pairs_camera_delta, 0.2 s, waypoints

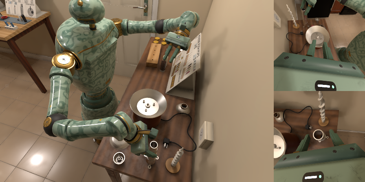R 65 226 621, 58 54 61, 1 75 -67, 66. L 154 -158 743, -47 88 7, -78 -46 43, 24. Base. Camera 792, 0 -67 -74

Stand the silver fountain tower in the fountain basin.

R: position x=+7 y=+6 z=+8 rotation rx=-0.1 ry=+0.1 rz=+0.0 | base forward=+0 left=+0 turn_left=+0.0
